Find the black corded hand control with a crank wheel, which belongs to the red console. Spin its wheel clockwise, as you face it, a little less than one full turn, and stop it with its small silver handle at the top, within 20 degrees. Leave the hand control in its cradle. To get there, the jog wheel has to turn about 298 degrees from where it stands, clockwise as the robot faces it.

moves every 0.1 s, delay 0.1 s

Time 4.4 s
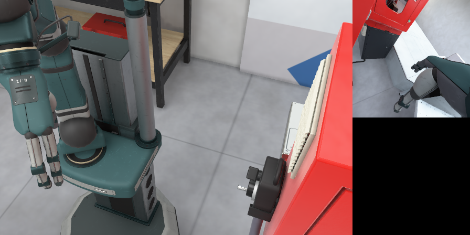C547 R450612338501600500523500403096t515488623i521606624m504606625e424620429

hold
Rt507504501i500503499m500501500
Rt537527501i501509496m500509499
Rt557557487i503525486m500522495
Rt548581466i505530479m500538483
Rt509586453i504527478m500534480
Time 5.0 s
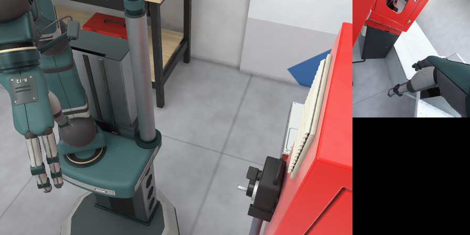C547 R450612338501600500523500403081t566527619i523622616m504624622e424620429

Rt485560464m500521484
Ri501505495m500508492
Rt488509497i501503497m501501499
Rt494498506i502494506m500476516
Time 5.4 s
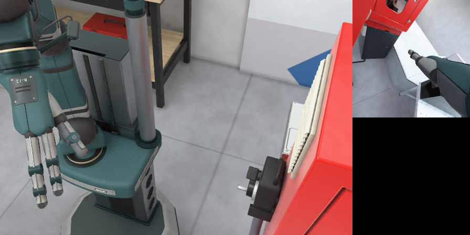C547 R450612338501600500523500403030t561600576i526639602m504652603e424620429

Rt491489513i502482514m501419518
Rt484483516i502474518m501395478
Rt477483511i501479512m501423442
Rt478490505
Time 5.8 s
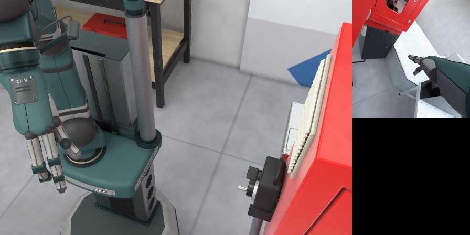C547 R450612338501600500523500403000t552585593i529618618m505551604e424620430

Rt485494501i500495502
Rt490494500m500501493
Rt497491496
R502501498499500500500t499490499
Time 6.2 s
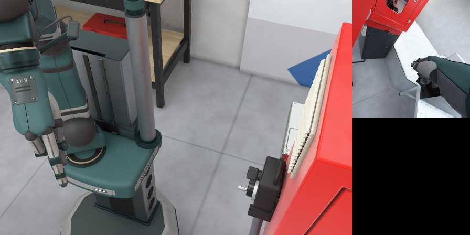C547 R450612338501600500523500403000t534586594i529610621m505540565e424620430

R506502494497499499500
R512504488493498498500t500498500
R519506481488496497500
R525509478485495495500t500499500
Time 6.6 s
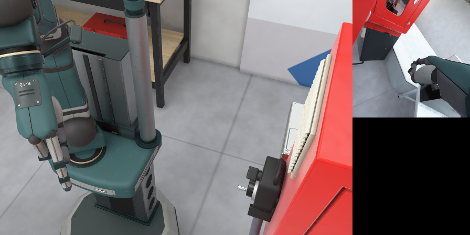C547 R454614334503600493525493403000t532579594i529610621m505541564e423620432

R530510477484495494500
R533510479483494494500
R534511481482494493500
R534511485482494493500
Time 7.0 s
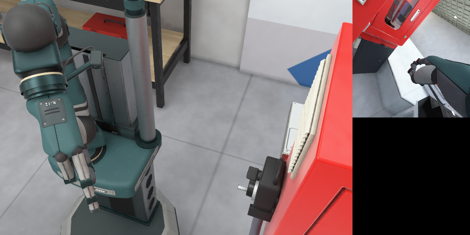C547 R466617324511595472531470410000t532578594i529610621m505541564e421621437

R535511489483494492500
R536512493483493492500
R536514496484493492500
R536515500484493491500
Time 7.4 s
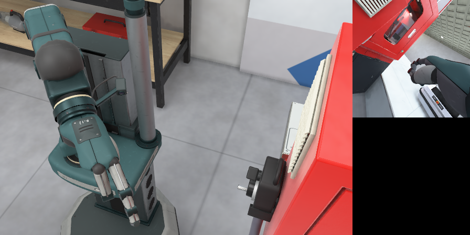C547 R480622319524584452534446423000t532578594i529610621m505541564e419621441

R536516504484493490500
R536518510485492490500
R535521515485492491500
R534524521486491490500
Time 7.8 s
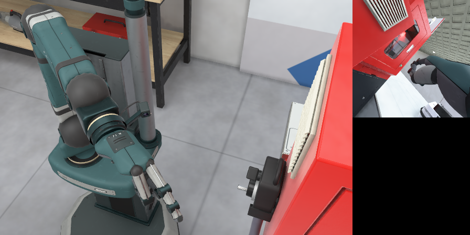C547 R495628320540568438533427440000t532578594i529610621m505541564e416622443

R533527527487491490500
R530531532489490491500
R527535534492491493500
R522538534496491495500
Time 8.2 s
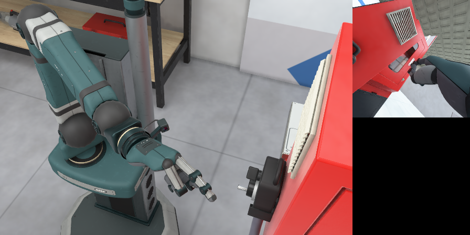C547 R508639331555551434529414459000t532578594i529610621m505541564e413622443

R518541534499492497500
R514542535500492499500
R512540535500492500500
R509536532501493500500
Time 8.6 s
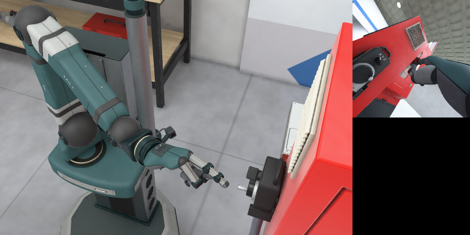C547 R515656345564546439530412465000t532578594i529610621m505541564e412622442

R506531528501494500500
R504523522501495500500
R503514515
R502508509500498500500
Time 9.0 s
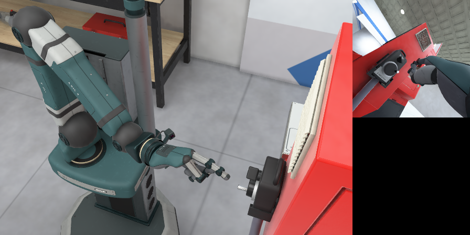C547 R517667356569546444533412466000t532578594i529610621m505541564e412622441

hold
hold
hold
R501499500501500500500
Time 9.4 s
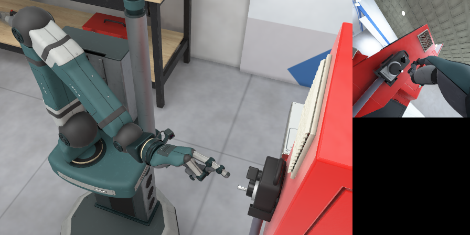C547 R517669357570547445533412467000t532578594i529610621m505541564e412622441

R504500499501499501500
R509501499502499502500
R514504499503498504500
R516507499504498504500
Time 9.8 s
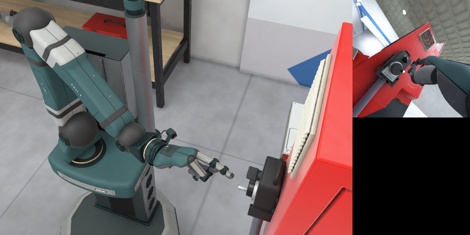C547 R520669357569550448536414465000t532578594i529610621m505541564e413621439

R514511498503498503500
R510513497
R504514495500500500500
R499515494500501500500
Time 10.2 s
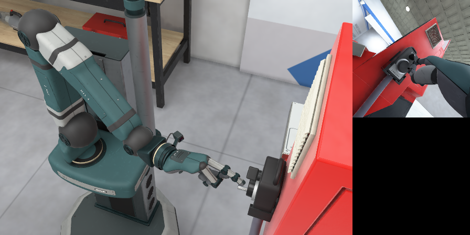C547 R525675356568553450539415463000t532578594i529610621m505541564e419621435

R498516495
R499517498i500499500
R501516503
R502515507500498500500i500498501
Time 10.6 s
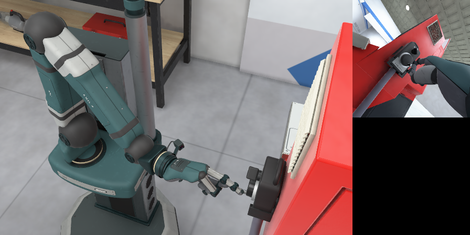C547 R524681355568553450539416463000t532578594i529611621m505541564e423620431

R504510511500497500500
R506506514500497500500
R506499515500496500500
R505493514500497500500
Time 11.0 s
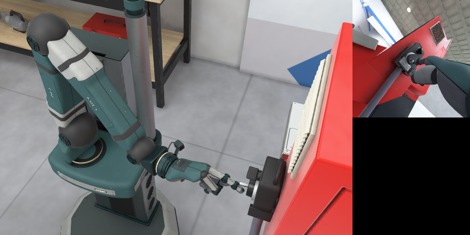C547 R526684360570553452540416464000t532578594i528609622m505541564e424620431

R504488511500497500500i501501499
R503485508
R502483503
R500484499
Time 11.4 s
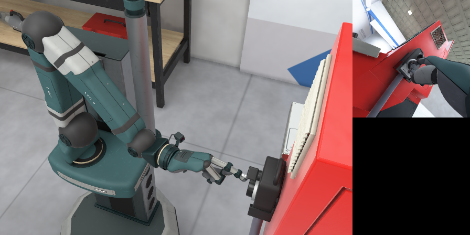C547 R527678363571553454541416466000t532578594i529608622m505541564e419620434

R499486496500501500500i500502499
R498489495
R497492495500501500500
R498496495500501500500
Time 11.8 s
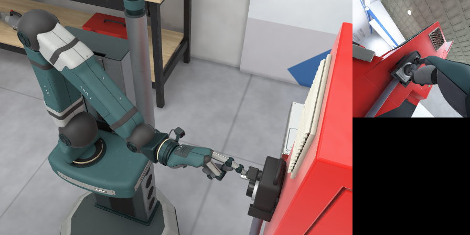C547 R527674362571553453541416465000t532578594i529610621m505541564e417621436

R499498497i499500500
hold
Ri499500501
R499500499i499499501
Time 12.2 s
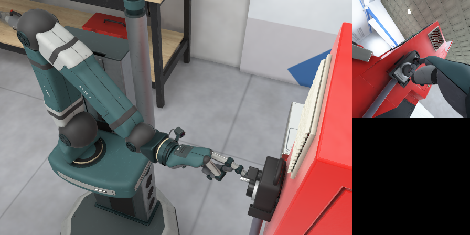C547 R527673361570553453540416465000t532578594i529610621m505541564e417621436

Ri499500500
Ri499500500
R500500500500500500500
R499500499
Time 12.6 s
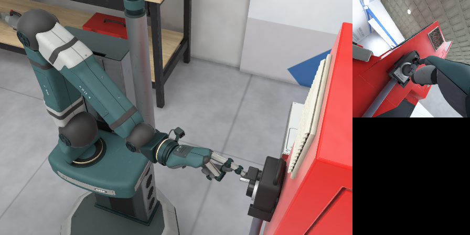C547 R527673361570553453540416465000t532578594i529610621m505541564e417621436

hold
hold
hold
R497499502
R493499505i500499500
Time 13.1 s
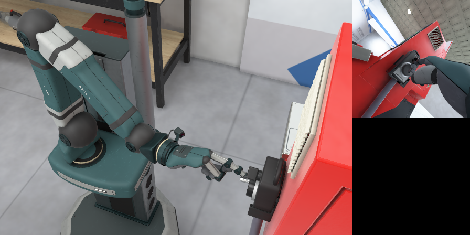C547 R526673361570553453540416465000t532578594i528610621m505541564e416621436

R487498506500501500500
R483498503500502500500
R482498493500504500500
R481500482500506500500
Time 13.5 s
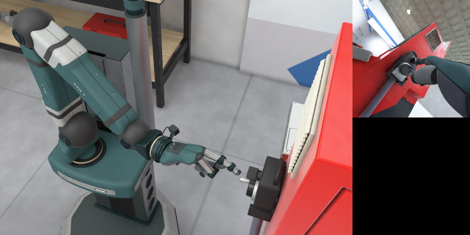C547 R521672362569553451540415464000t532578594i528609621m505541564e411622440

R479500472500509500500
R475500466500510500500
R472501465500511500500
R471501466500511500500
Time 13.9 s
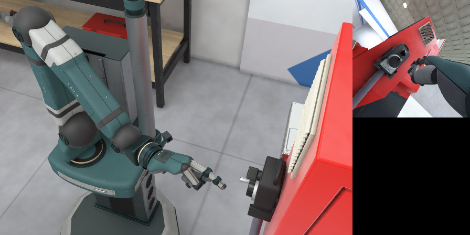C547 R512673351563553443535415460000t532578594i528609621m505541564e413622441

R472500470499510501500
R475500475499509501500
R481500483500506500500
R487500489500504500500
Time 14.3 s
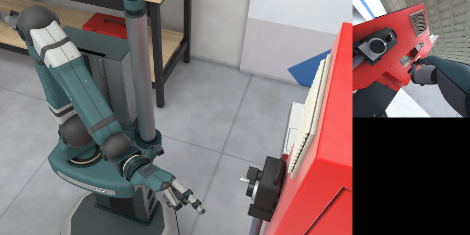C547 R501673340555553436530415456000t532578594i528609621m505541564e415621442

R492500494
R496500497500501500500
hold
hold
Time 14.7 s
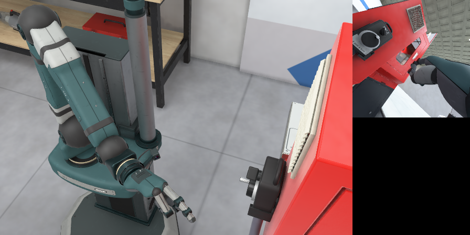C547 R499673337553553434528415455000t532578594i528609621m505541564e415621442

hold
R500500500t500494508i499500501m500499504
Rt497473524i497499502m500498522
Rt490436531i494497502m499526552
Rt487426521i494496502m499559554
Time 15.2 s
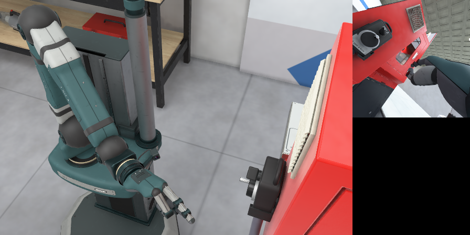C547 R499673337553553434528415455010t529550619i525609623m505541593e415621442

Rt486439504m499557533
Rt491466496m500536508
Rm500519499
Rm500510499
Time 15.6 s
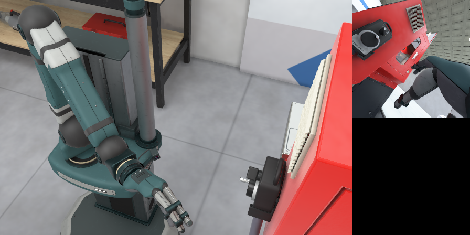C547 R499673337553553434528415455096t516490624i521606624m504601626e415621442

Rm500506500
hold
hold
hold
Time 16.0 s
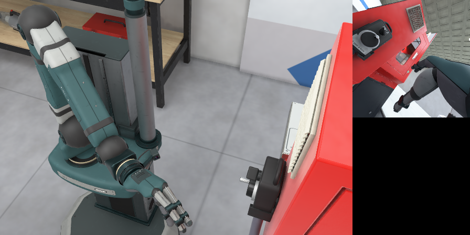C547 R499673337553553434528415455096t516488623i521606624m504607625e415621442

hold
hold
hold
hold
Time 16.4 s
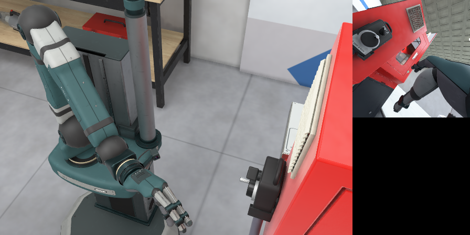C547 R499673337553553434528415455096t515488623i521606624m504607625e415621442

hold
hold
hold
hold
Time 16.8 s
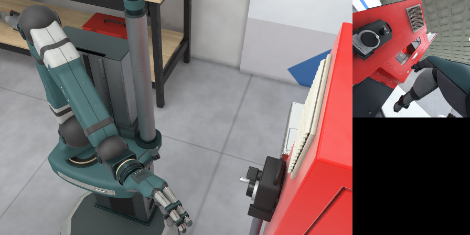C547 R499673337553553434528415455096t516488623i521606624m504607625e415621442

done
